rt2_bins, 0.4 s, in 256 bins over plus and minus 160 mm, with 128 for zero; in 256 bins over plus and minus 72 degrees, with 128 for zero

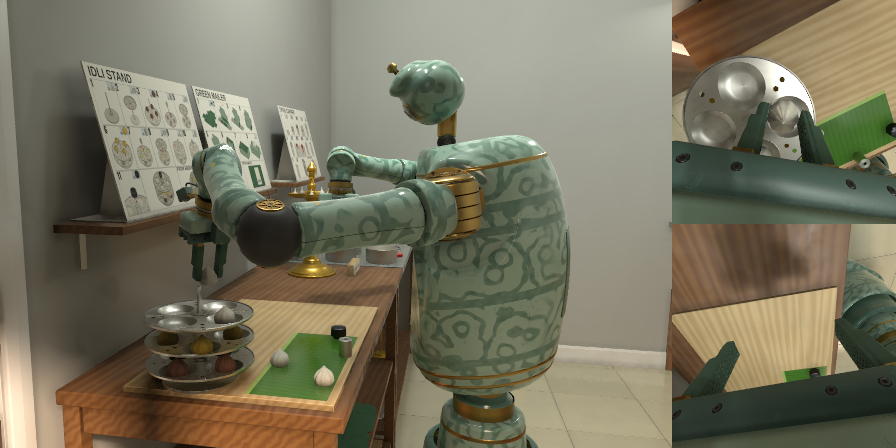R 384 -331 193, 0 17 -99, -100 -7 -1, 110. L 534 188 203, 19 -17 -97, -63 -78 1, 34. Base. Camera 73 1203 448, 20 -97 -14, -98 -20 1

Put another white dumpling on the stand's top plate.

0 128 128 128 128 128 128 1 159 151 106 128 128 162 178 128 128 128
